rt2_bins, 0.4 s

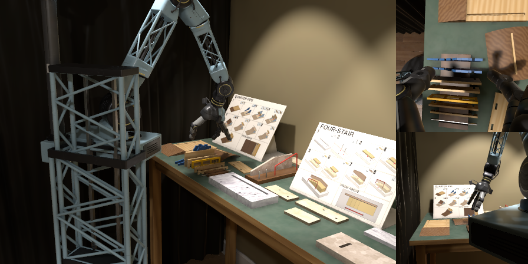R 512 -171 985, 15 40 -91, 79 -61 -13, 99, tips 0 -63 176, 30 124 157, 0 59 178, -30 124 157. Camera -1328 -897 1505, 90 37 -25, 38 -92 1

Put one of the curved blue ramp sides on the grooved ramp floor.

0 129 127 109 120 158 132 90 128 128 128 128 128 128 128 128 128 128 128 128
